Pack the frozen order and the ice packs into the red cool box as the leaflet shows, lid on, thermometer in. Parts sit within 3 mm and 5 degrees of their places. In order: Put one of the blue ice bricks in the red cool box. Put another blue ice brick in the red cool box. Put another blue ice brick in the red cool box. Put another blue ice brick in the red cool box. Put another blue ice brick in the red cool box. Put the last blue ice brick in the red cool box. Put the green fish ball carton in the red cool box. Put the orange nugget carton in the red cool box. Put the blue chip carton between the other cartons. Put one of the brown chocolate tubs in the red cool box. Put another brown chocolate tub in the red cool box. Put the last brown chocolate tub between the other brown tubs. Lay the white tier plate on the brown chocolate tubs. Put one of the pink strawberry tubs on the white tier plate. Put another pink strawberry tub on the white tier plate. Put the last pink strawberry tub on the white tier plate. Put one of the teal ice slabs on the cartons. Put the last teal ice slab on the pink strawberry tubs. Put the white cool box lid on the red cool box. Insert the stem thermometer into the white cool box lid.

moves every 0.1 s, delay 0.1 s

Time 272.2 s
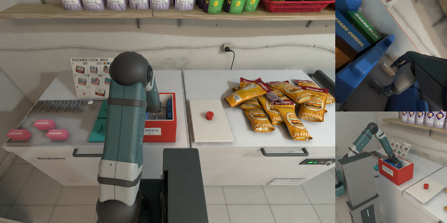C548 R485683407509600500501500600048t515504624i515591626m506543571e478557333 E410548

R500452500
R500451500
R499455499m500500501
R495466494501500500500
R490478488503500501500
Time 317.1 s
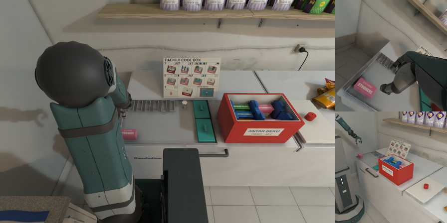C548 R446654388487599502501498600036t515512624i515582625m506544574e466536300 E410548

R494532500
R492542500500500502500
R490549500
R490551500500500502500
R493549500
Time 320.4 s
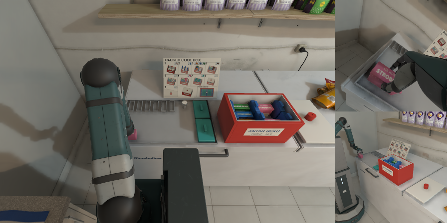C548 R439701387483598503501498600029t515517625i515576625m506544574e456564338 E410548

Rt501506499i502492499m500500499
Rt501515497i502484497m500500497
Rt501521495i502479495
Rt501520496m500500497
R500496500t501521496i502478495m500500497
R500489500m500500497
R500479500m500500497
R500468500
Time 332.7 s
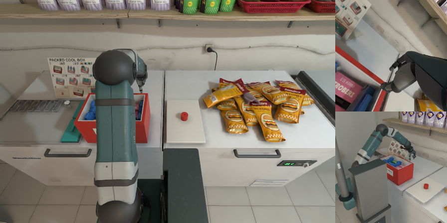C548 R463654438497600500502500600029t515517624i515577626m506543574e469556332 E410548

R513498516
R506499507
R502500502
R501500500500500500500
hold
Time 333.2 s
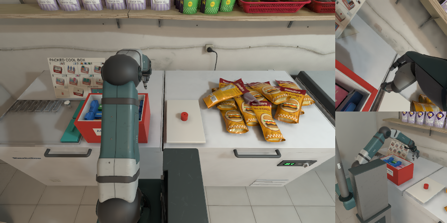C548 R468654444500600500501500600029t515517624i515577626m506543574e471561337 E410548

R500500500
hold
B505500500
B514500500
B523500500
B532500500
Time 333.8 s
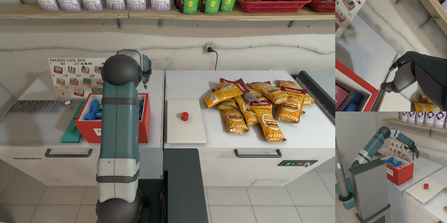C548 R468654444499600500501500600029t515517624i515577626m506543574e470561337 E410548

B540500500
B547500500
B553500500
B559500500
B564500500
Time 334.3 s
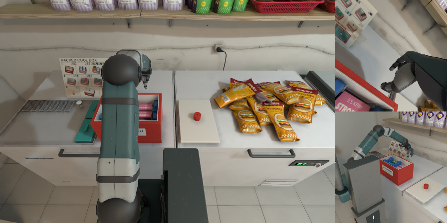C548 R468654444500600500501500600029t515517624i515577626m506543574e470561337 E410548

B567500500
B569500500
B571500500
B571500500
B569500500
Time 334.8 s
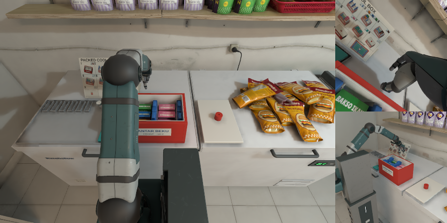C548 R468654444500600500501500600029t515517624i515577626m506543574e471561337 E410548

B565500500
B562500500
B557500500
B551500500
B544500500
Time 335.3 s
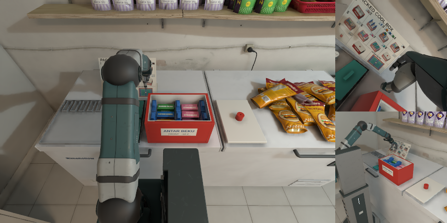C548 R468654444500600500502500600029t515517624i515577626m506543574e471561337 E410548

B537500500
B529500500
B520500500
B510500500
hold
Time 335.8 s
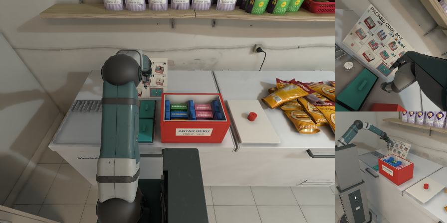C548 R469654444500600500502500600029t515517624i515577626m506543574e472561337 E410548

hold
hold
hold
R499507500t500494500i500506500
R499516500t500489500i500512500
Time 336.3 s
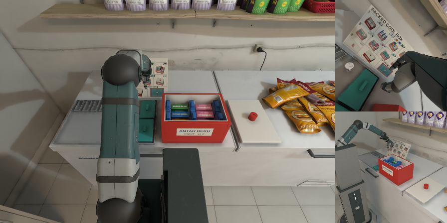C548 R468654444500600500502500600029t515517624i515577626m506543574e471561337 E410548

R497527500
R496535500i500506500
R495542499
R495545499500500501500
R495547499
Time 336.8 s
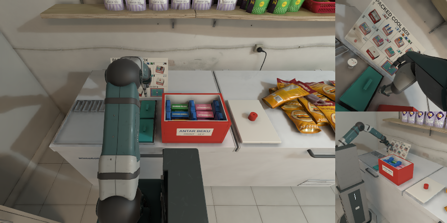C548 R467669444499600500501500600045t515506624i515588626m506543574e470568342 E410548

R496546499
R497543499
R498538500
R499528500
R500519500
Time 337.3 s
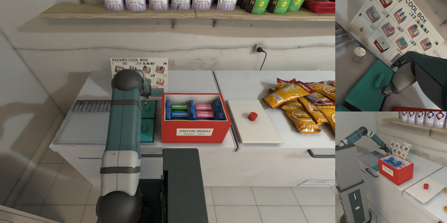C548 R465693444498600499501501600045t515506624i515588626m506543574e469581350 E410548

R500508500
R500502500
hold
hold
R500505500
R500510500
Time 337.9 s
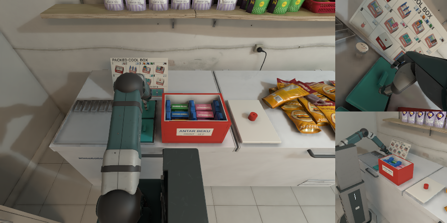C548 R464698444498600500501500600045t515506624i515588626m506543574e469585351 E410548

R500514499
R500515499
R500513500501500500500
R500511500
R500507500
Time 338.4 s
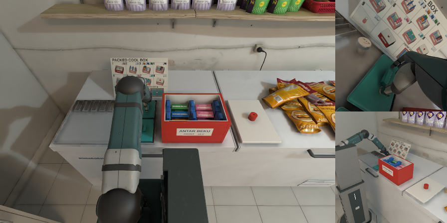C548 R464704444498600500501500600045t515506624i515588626m506543574e469589353 E410548

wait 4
Rt500499500
hold
hold
Ri500500499
Rt500501500
Rt500506500i500495500m500500499
Rt500516499i501486500m500500497
Rt501524498i502478499
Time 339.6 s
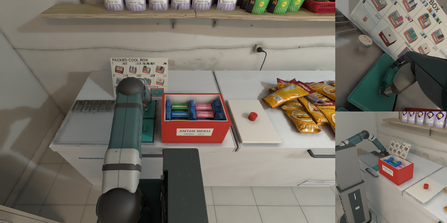C548 R464706444498600500501500600045t515505624i515587625m506543574e469590353 E410548

Rt501525496i502476496m500500497
R500499500t502523495i502477495m500500497
R500493500m500500497
R500484500m500500497
R500471500t501522495m500500497
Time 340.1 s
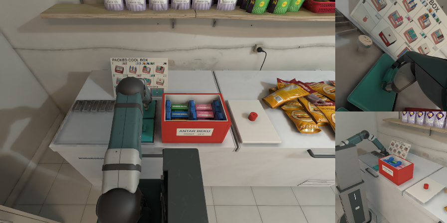C548 R464705444498600500501500600027t516518624i516577625m506544569e469590353 E410548

R500461499m500500497
R500454495
R500451489m500500497
R500454478
R500458469
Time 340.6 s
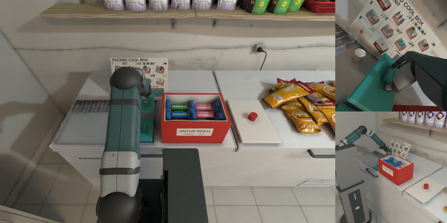C548 R464685442498600501501499600027t515518624i516577625m506544565e469575346 E410548

R500462463m500501499
R500463461
R499464460
R499465460
R500467462
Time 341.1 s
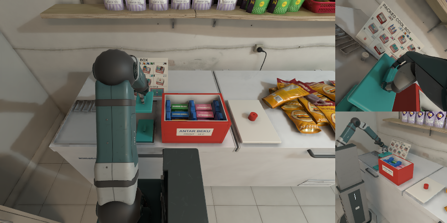C548 R464665423498600501501499600028t515518624i516577625m506544563e469553329 E410548

R500469465
R499476474
R499484483
R500492492
hold
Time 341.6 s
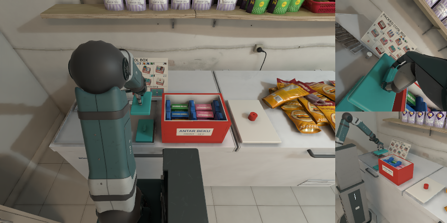C548 R464652407498600501501499600028t515518624i516577625m506545563e470541312 E410548

R500499499
hold
hold
B493500500
B480500500
B466500499
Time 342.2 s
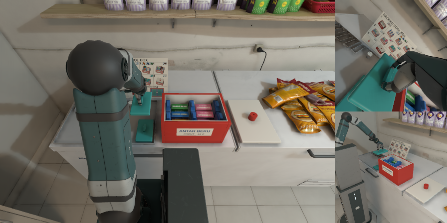C548 R465651406498600500501500600028t515518624i516577625m506545563e471541310 E410548

B455500499
B446500499
B440500499
B438500499
B440500499
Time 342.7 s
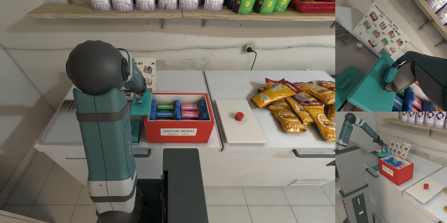C548 R464651406498600500501500600028t515518624i516577625m506545563e470541310 E410548

B446500499
B454500499
B465500499
B478500499
hold
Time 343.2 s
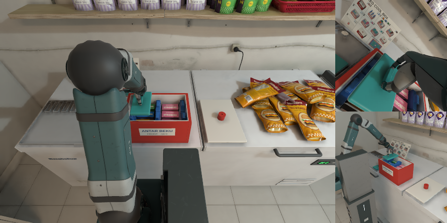C548 R464651406498600500501500600028t515518624i516577625m506545563e469541310 E410548

R497499500
hold
hold
hold
hold
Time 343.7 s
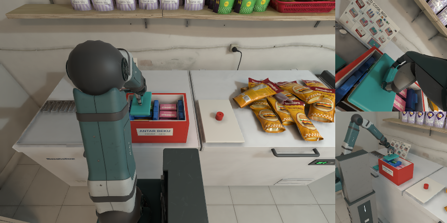C548 R464651406498600500501500600028t515518624i516577625m506545563e470541311 E410548

hold
hold
hold
R500504499
R500509499
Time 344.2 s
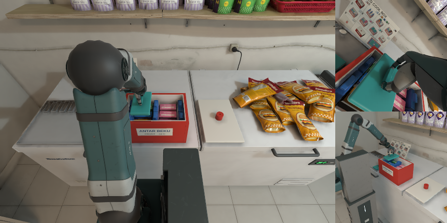C548 R464651406498600500501500600028t515518624i516577625m506545563e469541311 E410548

R500512499
R501513500
R500512500
R500510499
R500505499
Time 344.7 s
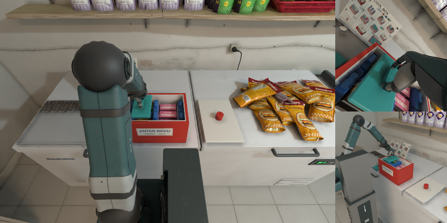C548 R464658406498600500501500600028t515518624i516577625m506545563e470543315 E410548

hold
hold
R500505500
R499512500
R499517500
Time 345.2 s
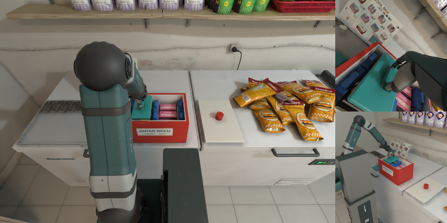C548 R464660406498600500501500600028t515518624i516577625m506545563e470544316 E410548

R499519500500500500500
R499518500
R499514500
R500510500
R500508499
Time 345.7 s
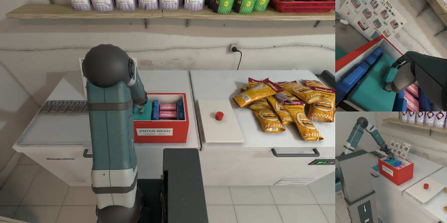C548 R464670406498600500501500600028t515518624i516577625m506545563e469548323 E410548

hold
hold
R500501500
hold
R500499500
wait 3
R500500500t502519496i502481496
Rt501508499i501492499
Rt500499500i500501500
Rt500497500i500503500
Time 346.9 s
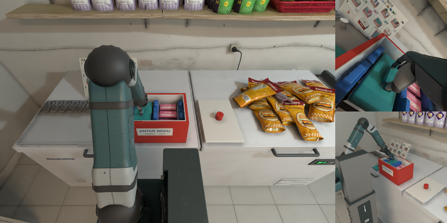C548 R464672406498600500501500600029t515517624i516577625m506545563e469549324 E410548

Rt500496500i500504500
Rt500490500i500509500m500499504
Ri500507500m500498507
Rt500494500i499504500m500498507
Rm500500506
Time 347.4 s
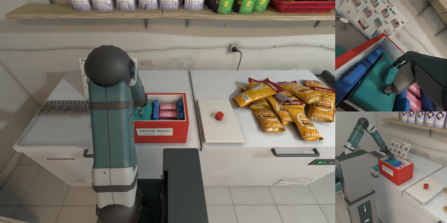C548 R464672406498600500501500600042t515508624i516586625m506543568e469549324 E410548

Rm500501505
Rt500501500
R500496500
R500491500
R500484499
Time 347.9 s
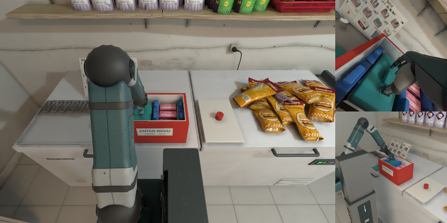C548 R464671406498600500501500600043t515507624i515586625m506543574e469549324 E410548

R500478499
R501473499
R501470498
R504474492
R506481485500500499500
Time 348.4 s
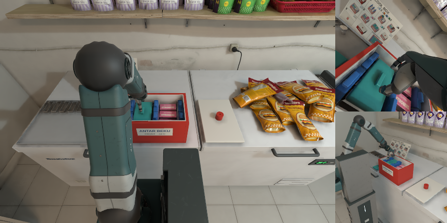C548 R464658405498600501501499600043t515507624i515586625m506543574e469543315 E410548

R507488483
R506494486
R504498492499500499500
hold
R501500500500500500500
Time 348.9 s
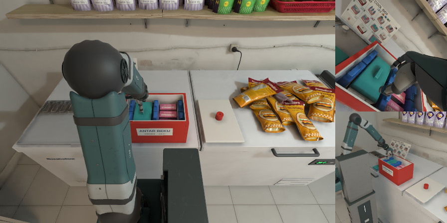C548 R467653399500600500501500600043t515507624i515586625m506543574e470539307 E410548

hold
hold
hold
B505500500
B517500500
B530500500
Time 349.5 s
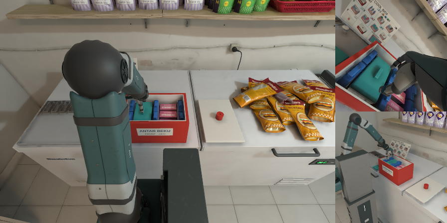C548 R467653399499600500501500600043t515507624i515586625m506543574e470539307 E410548

B542500500
B552500501
B559500501
B562500500
B562500500
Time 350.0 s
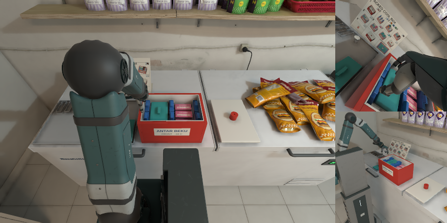C548 R467653399500600500501500600043t515507624i515586625m506543574e474539307 E410548

B558500500
B550500500
B541500500
B529500501
B515500500
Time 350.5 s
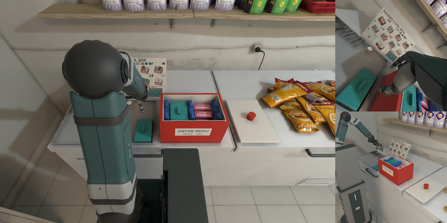C548 R468654399500600500501500600043t515507624i515586625m506543574e473539307 E410548

hold
hold
hold
hold
hold
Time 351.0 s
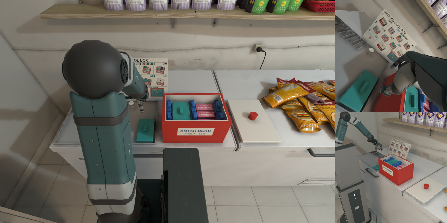C548 R467653399500600500501500600043t515507624i515586625m506543574e470539307 E410548

hold
hold
hold
hold
R500501500t500499500i500501500
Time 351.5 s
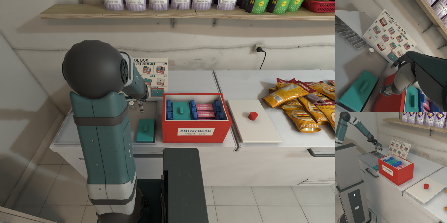C548 R467653399500600500501500600043t515507624i515586625m506543574e471539307 E410548

R500507500t500498500i500502500
R499515500
R498527500
R498536500
R497542500
